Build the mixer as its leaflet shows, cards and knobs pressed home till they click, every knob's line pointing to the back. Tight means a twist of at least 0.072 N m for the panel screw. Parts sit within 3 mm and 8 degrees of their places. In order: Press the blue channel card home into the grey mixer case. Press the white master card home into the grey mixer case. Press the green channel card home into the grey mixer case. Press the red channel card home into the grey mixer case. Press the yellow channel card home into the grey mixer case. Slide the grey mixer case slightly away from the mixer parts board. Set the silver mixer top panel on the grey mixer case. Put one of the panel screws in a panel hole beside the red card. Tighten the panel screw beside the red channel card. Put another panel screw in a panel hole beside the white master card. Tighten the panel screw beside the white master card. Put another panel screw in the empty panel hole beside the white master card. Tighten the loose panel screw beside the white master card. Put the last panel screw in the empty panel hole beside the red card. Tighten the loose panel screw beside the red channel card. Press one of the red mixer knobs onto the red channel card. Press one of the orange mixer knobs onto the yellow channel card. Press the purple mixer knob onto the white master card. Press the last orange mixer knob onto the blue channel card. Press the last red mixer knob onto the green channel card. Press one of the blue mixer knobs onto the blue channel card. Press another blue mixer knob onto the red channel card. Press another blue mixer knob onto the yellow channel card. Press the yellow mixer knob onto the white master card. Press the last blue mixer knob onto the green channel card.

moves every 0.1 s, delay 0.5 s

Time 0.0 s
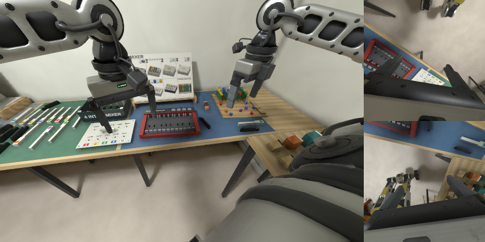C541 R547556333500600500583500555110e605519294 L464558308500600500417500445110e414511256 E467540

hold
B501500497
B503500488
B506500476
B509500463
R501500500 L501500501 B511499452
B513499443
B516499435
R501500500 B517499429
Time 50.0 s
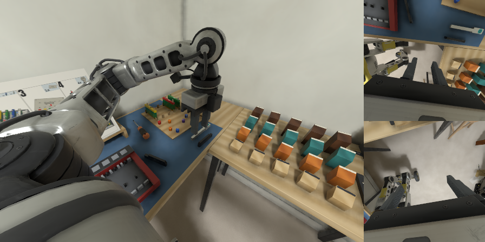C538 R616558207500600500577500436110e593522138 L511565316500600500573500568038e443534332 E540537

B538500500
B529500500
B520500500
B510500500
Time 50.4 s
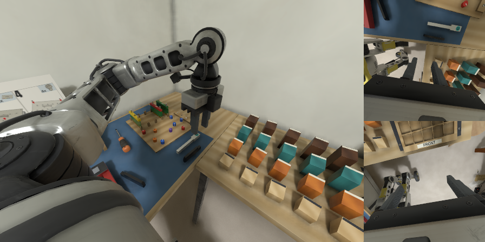C538 R616558207500600500577500436110e596522140 L511565316500600500573500568038e445534334 E540537

hold
hold
L493502510e486496498 B500500500
L485506522e474489494
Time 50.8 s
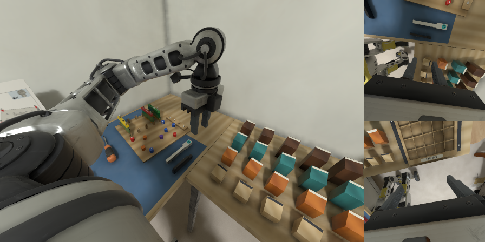C538 R616558207500600500577500436110e595522139 L511565316500600500573500568038e444534333 E540537

L476509536e464493491
L469511545e462504489
L465513550e462507487
L464514553
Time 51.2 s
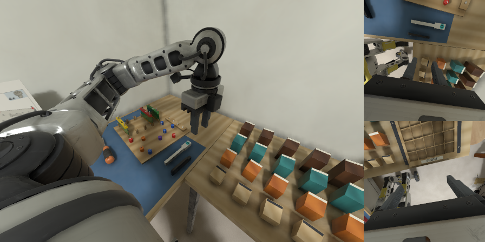C538 R616558207500600500577500436110e596522141 L510565317500600500573500568038e443533334 E540537

L464514553
L463514553500499500500
L463513554
L464513554
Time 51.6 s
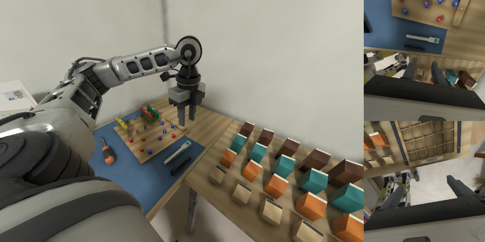C538 R616558207500600500577500436110e596522141 L498570335500600500573500568038e428533330 E540537

L464514554
L464514553
L464514553
L466513553
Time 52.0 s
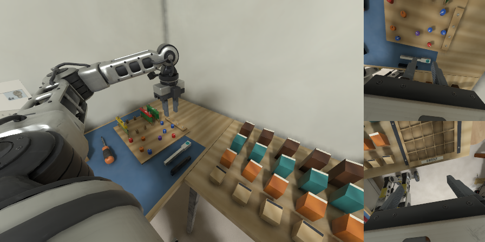C538 R616558207500600500577500436110e596522141 L484575355500600499573500569038e420535326 E540537

L468512550
L472511545
L480513532
L490515519
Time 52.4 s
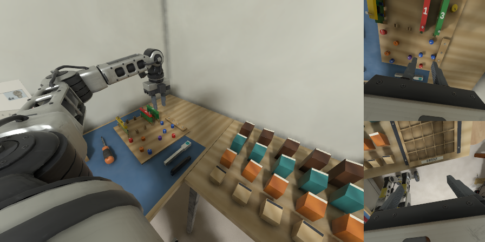C538 R616558207500600500577500436110e596522141 L466581381500600499573500569038e420537326 E540537

L497512508
L500505503
hold
hold
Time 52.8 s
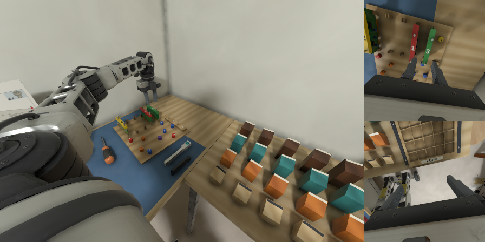C538 R616558207500600500577500436110e596522140 L453587399501600499573500569038e430537331 E540537

hold
hold
L501507500500499500500
L501515500
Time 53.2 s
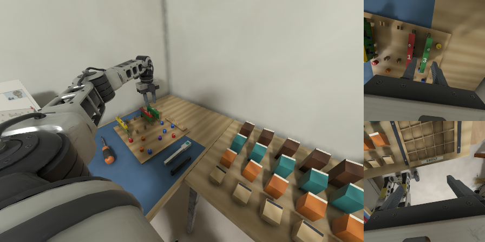C538 R616558207500600500577500436110e596522141 L452590401500600500573500569038e433538332 E540537

L501519500
L501518500
L500516499
L500513499
L500508500
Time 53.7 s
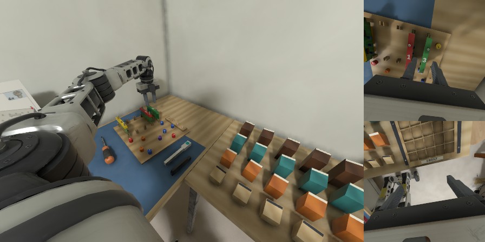C538 R616558207500600500577500436110e596522141 L452592401500600500572500569038e433539332 E540537

hold
hold
L500500500500500500463
hold
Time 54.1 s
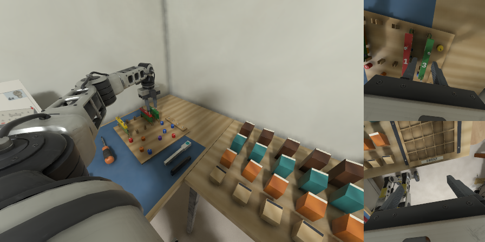C538 R616558207500600500577500436110e596522141 L452599401500600500572500569038e433542331 E540537

hold
hold
hold
hold
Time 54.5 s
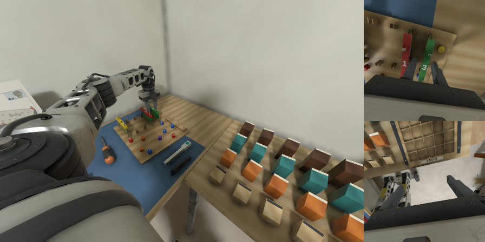C538 R616558207500600500577500436110e596522141 L453600401500600500572500569038e433542331 E540537

L500488500
L500475500e497487499
L500461500
L500453499
L499448492500501500500
L499450482500503500500
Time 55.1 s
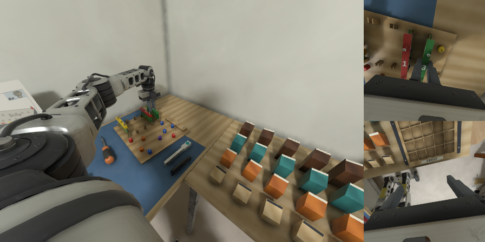C538 R616558207500600500577500436110e596522141 L452600401500600500572500569015e433542331 E540537

L497468469499505500500
L496489458499508500500
L495499449498509500500
L495501440498511499500
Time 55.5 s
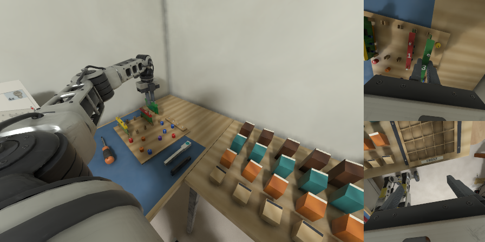C538 R616558207500600500577500436110e596522140 L453586401500600500572500569015e432536332 E540537

L494501434498512499500
L494500431498512499500
L494500430497512499500
L495501430497513499500e469504462
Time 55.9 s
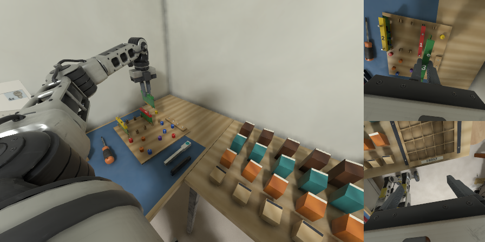C538 R616558207500600500577500436110e596522140 L451572389500600500577500564015e420533326 E540537

L495501432497513499500e473506462
L495501435497512499500e479506461
L495500442498510499500e481500464
Re499498499 L497500456498508499500e486494469
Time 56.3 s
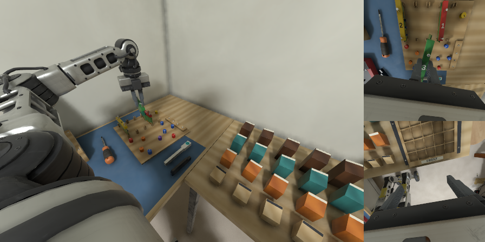C538 R616558207500600500577500436110e596522141 L449572362500600499586500550015e402535311 E540537

L498500471498505499500e491493478
L500501487e496496490
L500500497e499497497
L500500500
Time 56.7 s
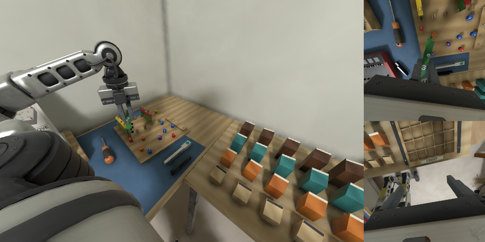C538 R616558207500600500577500436110e596522141 L446572330501600496595500532015e388537291 E540537

hold
B499500502
B492500509
B481500521
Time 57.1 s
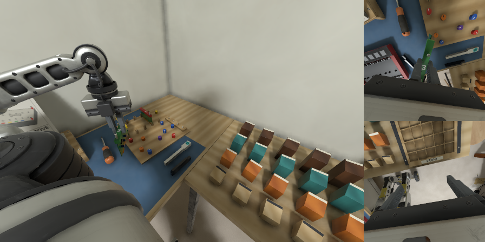C538 R616558207500600500577500436110e596522141 L446572320501600495596500526015e386535285 E540537

B469499535
R498499499 L498499498 B458498548
R499500500 B449497558
R500500500 L498500499 B442497566
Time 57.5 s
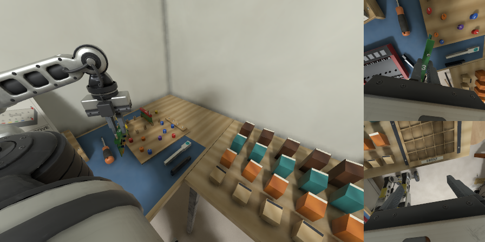C538 R616558207500600500577500436110e596522140 L446572320501600494596500526015e385534284 E540537

B437496572
B435495576
R500500500 B434495576
L501499499 B436496574
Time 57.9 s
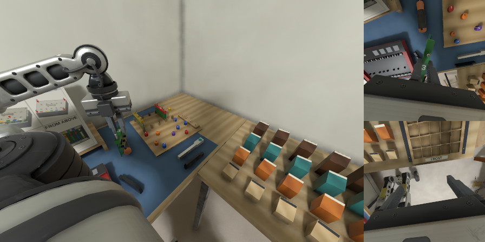C538 R616558207500600500577500436110e596522141 L445572320501600494596500526015e382534280 E540537

B440496569
B447496562
B455497552
B465499541
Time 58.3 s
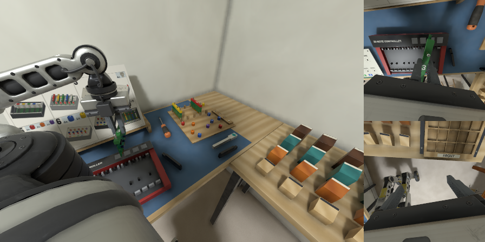C538 R616558207500600500577500436110e596522141 L445572320502600494596500526015e386534284 E540537

R501500500 B476500528
L502500502 B488500514
R501501500
R501501500
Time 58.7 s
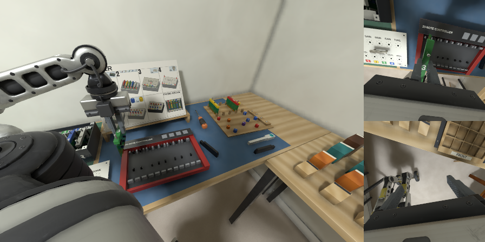C538 R616558208500600500577500436110e596522141 L445572320502600495596500526015e383534281 E540537

hold
hold
hold
L501500500500501500500
